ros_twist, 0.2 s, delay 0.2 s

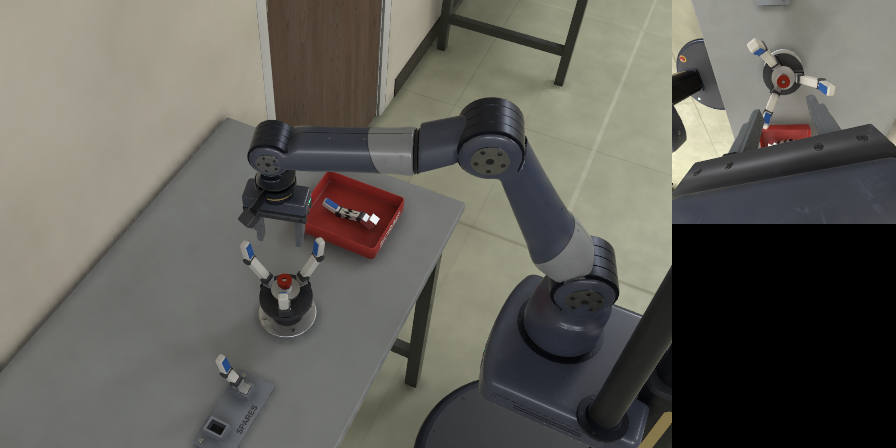R 571 176 261, 1 0 -100, 96 27 1, 60. Camera 91 885 1315, 29 -57 -77, -89 -46 0

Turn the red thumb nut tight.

twist: {linear: {x: 0.002, y: -0.001, z: 0.001}, angular: {x: 0.00, y: 0.00, z: 0.00}}
gripper: {position: 0.060}
